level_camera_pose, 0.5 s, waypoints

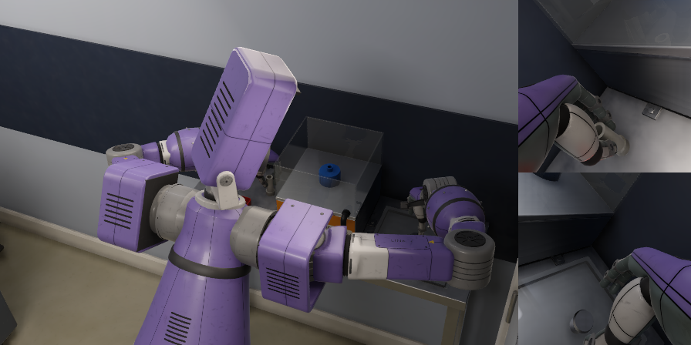R 322 1276 1249, 0 100 -1, -4 1 100, 66, tips 15 6 124, 24 87 125, 6 87 126, -10 41 66. L -68 1331 1498, 1 100 0, -81 1 -59, 11, tips 15 -33 124, 24 -59 126, 6 -60 125, -10 -43 56. Base. Camera 1380, -5 65 76, 100 7 0
R580819562500600499496501600066t500500500i500500500m500500500r500500500 L483833625501600500419501441011t500500500i500500500m500500500r500500500 B500500500

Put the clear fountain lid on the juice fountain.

R580826562501600499497501600066r500500499 L483833625501600500419500442000t503476490i497514494m501511495r500501501
